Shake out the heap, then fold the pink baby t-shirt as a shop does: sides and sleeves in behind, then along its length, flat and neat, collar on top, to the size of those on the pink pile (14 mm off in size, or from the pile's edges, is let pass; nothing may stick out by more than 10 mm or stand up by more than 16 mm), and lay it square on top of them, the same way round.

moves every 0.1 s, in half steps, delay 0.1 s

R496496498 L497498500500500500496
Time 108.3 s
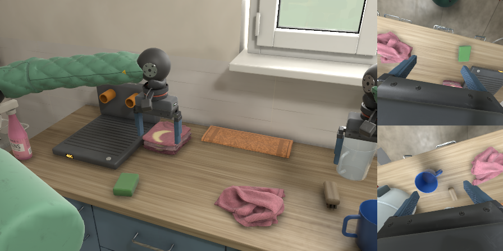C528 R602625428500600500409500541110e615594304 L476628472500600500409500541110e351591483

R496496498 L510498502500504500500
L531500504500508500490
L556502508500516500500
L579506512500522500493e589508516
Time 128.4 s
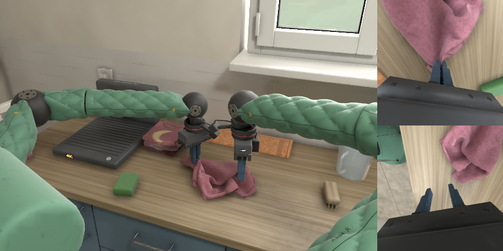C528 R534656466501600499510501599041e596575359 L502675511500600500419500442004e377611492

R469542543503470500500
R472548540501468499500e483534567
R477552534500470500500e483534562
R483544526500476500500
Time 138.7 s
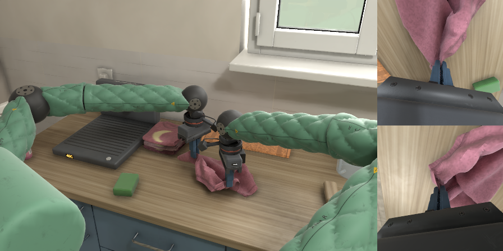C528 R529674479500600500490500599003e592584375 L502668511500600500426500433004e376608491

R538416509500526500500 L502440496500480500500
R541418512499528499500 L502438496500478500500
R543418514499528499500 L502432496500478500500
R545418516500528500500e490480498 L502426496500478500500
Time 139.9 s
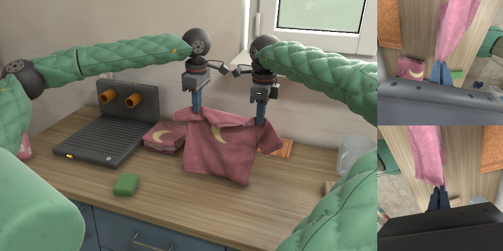C528 R551622487500600500539500592003e587566364 L504622509500600500457500410004e380585483

R506406500500502500500e475482517 L499406496501498501500
R503408500499502499500e474482522 L499410496501496501500
R500422500e475486523 L500422497
R500444500e479492522 L497440500
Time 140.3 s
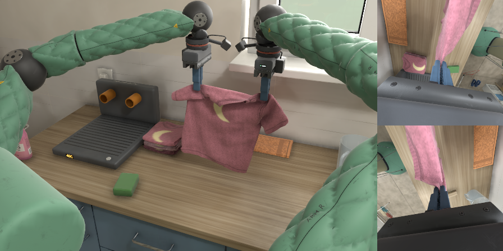C528 R552603487500600500541500591003e583561363 L505603509500600500459500409004e384577479

R499472499 L497470500
R497488500
R497496500500502500500
hold
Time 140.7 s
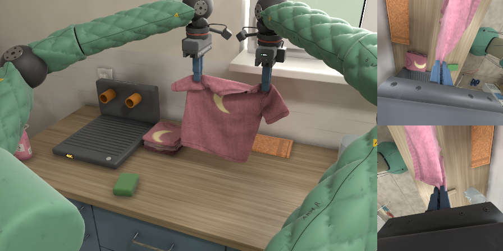C528 R553598487500600500541500591003e580558364 L505597509500600500459500409004e386574477

hold
hold
hold
R496496498
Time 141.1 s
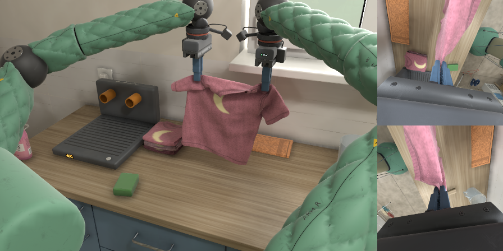C528 R553598487500600500542500591003e581558364 L505598509500600500459500409004e386574477

L494498497
hold
L496496498
hold
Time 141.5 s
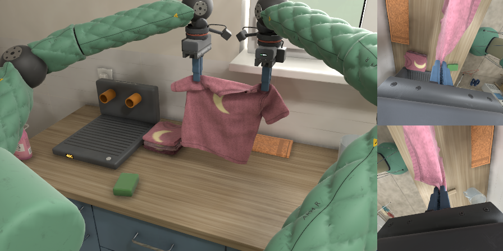C528 R553598487500600500542500591003e581558364 L505598509500600500459500409004e386574477

hold
hold
hold
hold
hold
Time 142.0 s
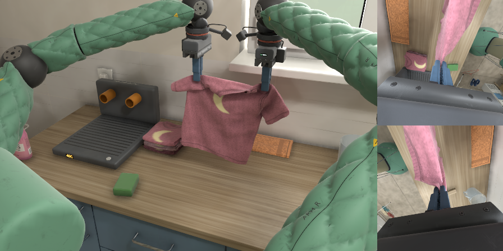C528 R553598487500600500542500591003e581558364 L505598509500600500459500409004e386574477

hold
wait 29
R499492501 L499492501
R510472523 L510472523
R524462546 L522462548
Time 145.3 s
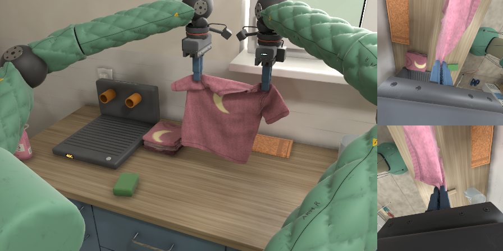C528 R553597488500600500542500591003e580558364 L505597509500600500459500409004e386574477

R530514559 L529514561e562522505
R526572552 L526572552501500499500e542544519
R502572493e520528506 L500572494e492536521
R473522435e526500460 L473522435e461510511
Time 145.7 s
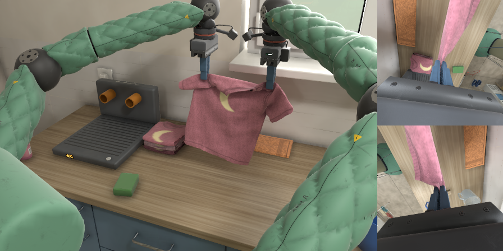C528 R559604499500600499542501591003e578562373 L511603520500600500459499409004e395577478

R478440444e501484480 L475440444e493482493
R500402494e468488533 L499402493e549478482
R523472549e469518572 L523472549
R533566565e491546573 L533566565
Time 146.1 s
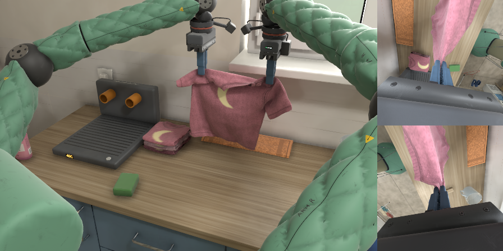C528 R557592492500600501541499591003e579558367 L509592513501600501458501409004e391573476

R511584512e518534516 L509582513
R478534444e530504462 L477534445
R474472437e514494471 L471472437
R490444477e489500518 L488444475
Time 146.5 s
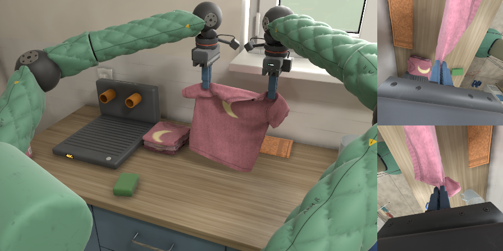C528 R559606493500600499542501591003e582562368 L511606514500600500458500409004e391577478

R506464516e478510547 L506464516
R516498532 L516498532
R515510525 L513510526
hold
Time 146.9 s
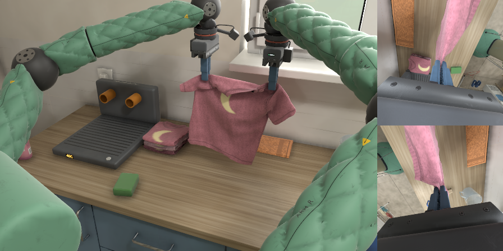C528 R560600494500600500542500591003e580561369 L512600516500600500459500409004e394576477

hold
hold
hold
hold
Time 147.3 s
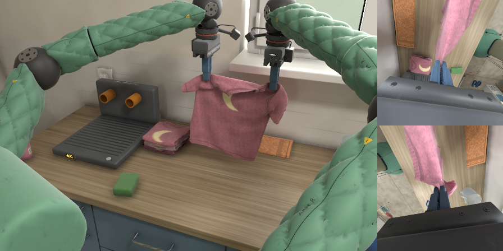C528 R560600494500600500542500591003e580561369 L512599515500600501459501409004e394575477

hold
hold
hold
R494494497
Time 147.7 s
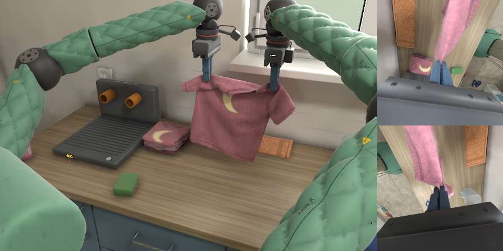C528 R560601495500600500542500591003e580561369 L512600516500600500459500409004e395576477

hold
hold
hold
hold
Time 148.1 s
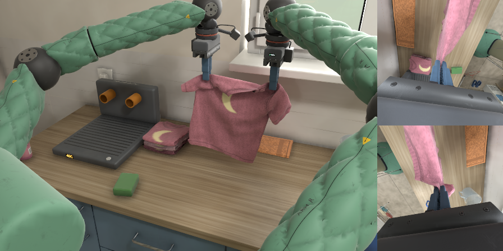C528 R560600494500600500542500591003e580561369 L512600516500600500459500409004e395576477

hold
hold
hold
hold
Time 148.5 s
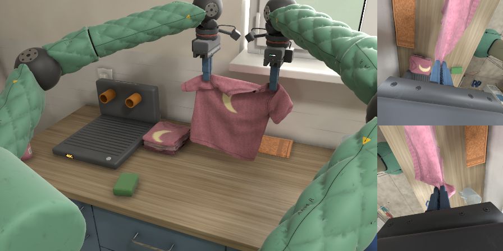C528 R560600495500600500542500591003e580561369 L512600516500600500459500409004e395576477

hold
hold
hold
R509500519 L508506520
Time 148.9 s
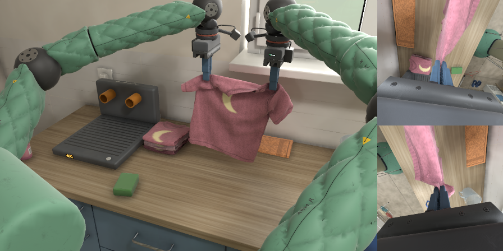C528 R560600495500600500542500591003e580561369 L512600516500600500459500409004e395576477

R521506543 L520518542
R531520564 L533534562
R538530574e468540586 L538544574
R532536561 L534552561
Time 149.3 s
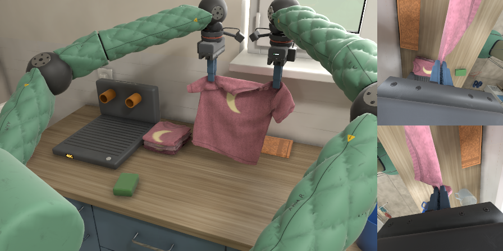C528 R565603505500600500542500591003e577565377 L518605526500600499458500409004e402579478

R522536542 L525552542
R512540513 L512554516
R503548492 L503556494
R494560473 L495566477
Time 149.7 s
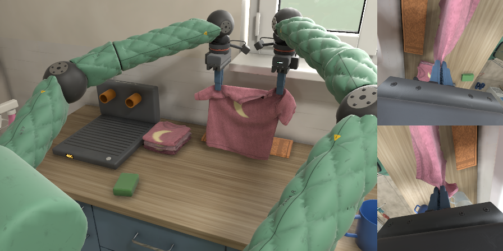C528 R571613512500600500542500591003e575570385 L523618534500600500459500409004e410586479

R486572461e532526487 L491572467e488536519
R483578453e533524480 L487574463e482534519
R479574448e533524477 L483572458e479536519
R478570447e532526481 L481568455
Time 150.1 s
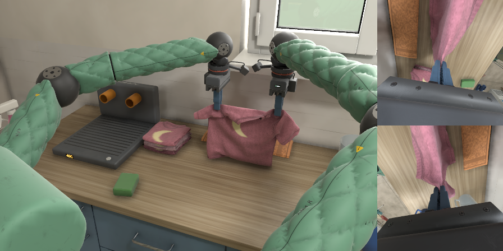C528 R568629504500600500542500591003e583573378 L522634527500600501458501409004e403591483

R475568447e529526481 L479564454
R475564447e526526484 L478560455
R474564445e525526485 L477562451
R473562444e525524485 L475558449
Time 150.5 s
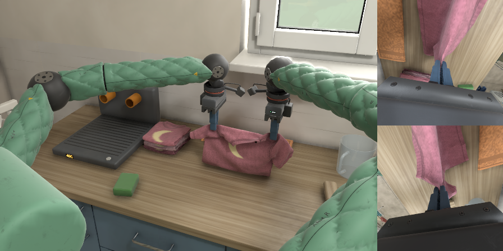C528 R564644493500600500542500591003e590575370 L518648518500600501459501409004e395595486

R470560441e523522484 L474556445
R470556438e522522482 L473550444
R470550438e519520482 L473544441
R470548435e521520481 L471542439
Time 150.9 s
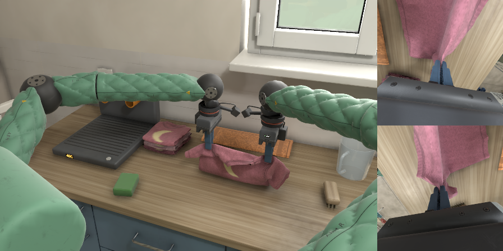C528 R558657481500600500542500591003e596578362 L513660506500600501458501409004e388599488

R469544434e529536481 L470538438
R467540432e535548479 L469534436
R466538428 L466532434
R463534425 L465528429
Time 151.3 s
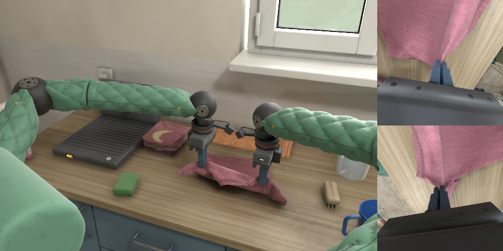C528 R552667466500600500542500591003e602583354 L507668493500600501459501409004e381600489

R463528428 L465522429
R470522438 L470516441
R478514455e506508492 L479510457e496504501
R487506477 L488504478
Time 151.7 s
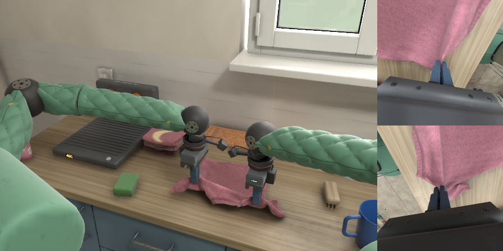C528 R545673452500600500542499591003e607587347 L501673479500600501459501409004e376602490

hold
hold
hold
hold
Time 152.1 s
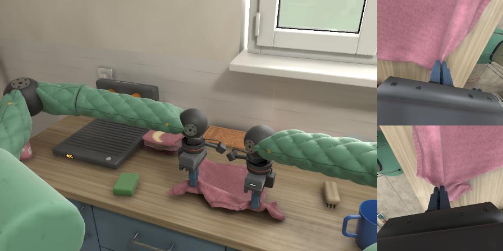C528 R545674451500600500542500591003e607587345 L500674478500600500459500409004e375601489

hold
hold
hold
R499498499
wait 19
R497504497 L499504499
R497514497 L497514497
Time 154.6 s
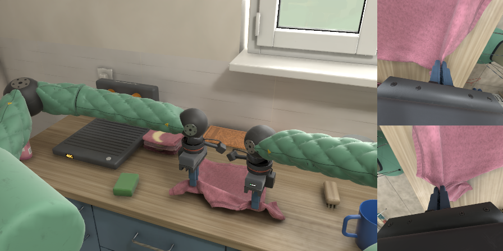C528 R545674451500600500542500591003e607587345 L500674478500600500459500409004e375601489

R497526497 L497526497
R499532499 L497534497
R497536497 L496538496
R494536497e508530520 L496536496
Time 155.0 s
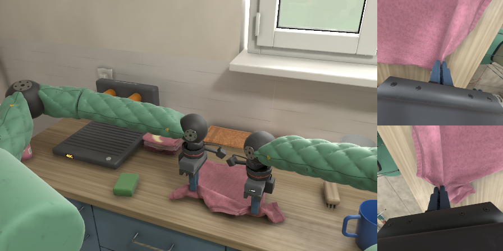C528 R545679450500600500542500591003e608589347 L500679477500600500459500409004e376604490

R494528497e511540520 L496528498
R497518497e511538515 L496520498
R500510497e507528513 L497510497
Re502514511
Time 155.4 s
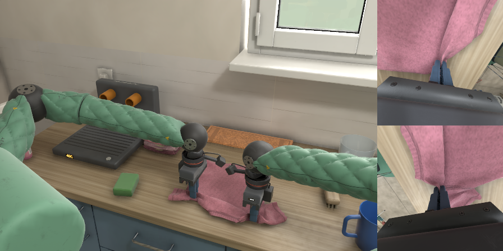C528 R544686450500600500542500591003e610595348 L500686477500600500459500409004e376607491

hold
hold
R497498500500500500505 L497500500500500500510
L497500500500500500505
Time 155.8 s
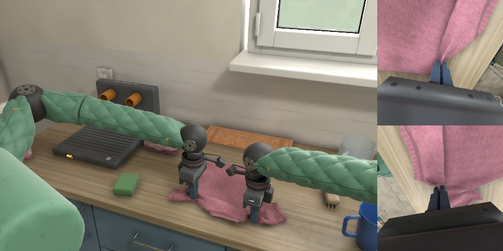C528 R544687450500600500542500591003e610596348 L500686477500600500459500409004e377607491

R499496499500500500514 L497500500500500500519
hold
hold
hold
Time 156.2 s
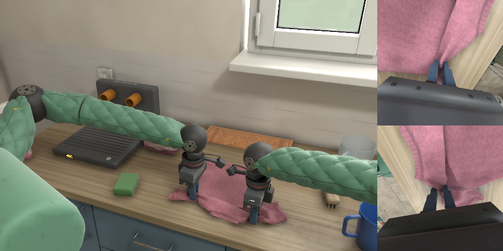C528 R545687450500600500542500591017e610596348 L500686477500600500459500409022e377607491

R496496498500500500512 L499496499500500500515
hold
R497496500500500500506 L499496499500500500507
hold
